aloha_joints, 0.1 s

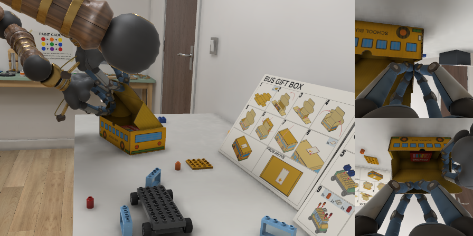R joints 31 66 -94 129 25 -102 41, 638 -3 210, 67 1 -74, 51 71 48, 4, tips 0 -12 178, 12 0 178, -1 12 178, -13 0 178. L joints 46 72 -125 128 -6 -87 65, 658 133 109, 86 4 -51, -41 63 -66, 6, tips 0 12 178, 12 0 178, 1 -14 179, -11 0 178. Torso joints 322. Base. Camera 151 -997 371, 57 79 -23, 82 -57 6
[0.799, 1.256, -2.188, 2.231, -0.113, -1.522, 1.127, 0.03, 0.000, 0.012, 0.178, 0.012, 0.000, 0.178, 0.001, -0.014, 0.179, -0.011, 0.000, 0.178, 0.545, 1.149, -1.648, 2.246, 0.435, -1.779, 0.718, 0.02, 0.000, -0.012, 0.178, 0.012, 0.000, 0.178, -0.001, 0.012, 0.178, -0.013, 0.000, 0.178, 0.322, 0.000, 0.000, 0.000]

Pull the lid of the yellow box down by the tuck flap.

[0.802, 1.258, -2.187, 2.234, -0.111, -1.522, 1.126, 0.04, 0.000, 0.013, 0.178, 0.013, 0.000, 0.178, 0.001, -0.015, 0.179, -0.012, 0.000, 0.179, 0.545, 1.149, -1.647, 2.247, 0.436, -1.780, 0.718, 0.00, 0.000, -0.002, 0.173, -0.001, 0.001, 0.170, 0.001, -0.002, 0.170, 0.001, -0.001, 0.170, 0.322, 0.000, 0.000, 0.000]
